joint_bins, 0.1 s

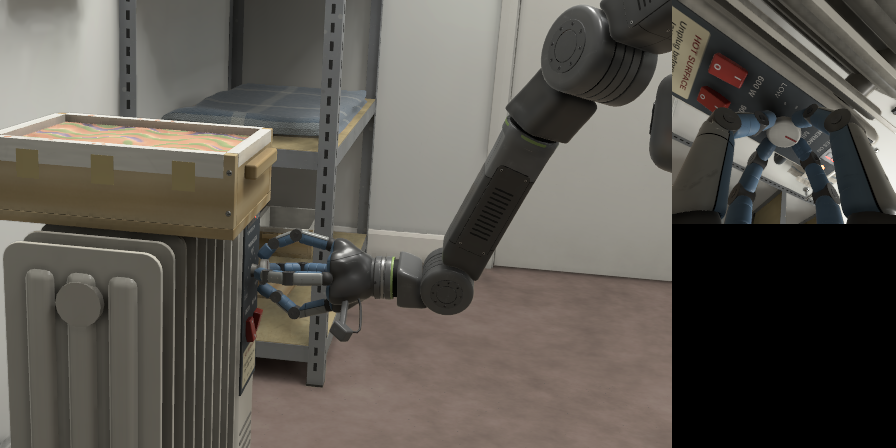R joints 31 117 14 41 -64 -66 23, 668 -91 503, 93 35 -5, 11 -15 98, 31, tips 0 -23 146, 23 0 146, 0 24 146, -24 0 146. Camera 16 934 898, 46 -85 -26, -87 -48 5

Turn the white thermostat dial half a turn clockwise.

129 130 130 126 125 129 169 27 128 128 128 128 128 128 128 128 128 128 128 128
